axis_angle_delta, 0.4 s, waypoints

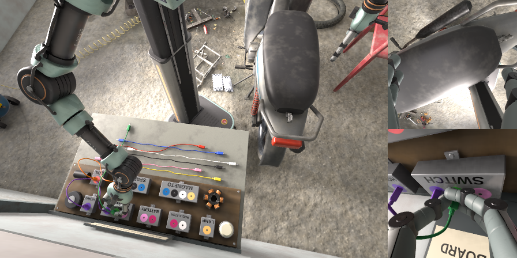R 201 -666 62, -7 -64 -77, 93 24 -28, 0, tips 0 -10 144, 12 -1 142, -12 15 147. L 502 325 221, 0 0 -100, 0 -100 0, 126, tips 0 75 145, 12 -74 147, -12 -74 147. Base. Camera 501 -447 844, -32 24 -91, 76 64 -10

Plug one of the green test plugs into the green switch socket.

right position: 0.1 1.7 2.0; rotation: 0.52 0.86 -0.04 1.2; gripper: 2.3; thumb: 0.0 -1.0 0.1; index: 0.0 1.8 0.4; middle: 0.0 0.8 -0.1
left position: 0.0 0.0 0.0; rotation: -0.58 0.81 0.10 0.1
base: 0.0 0.0 0.0
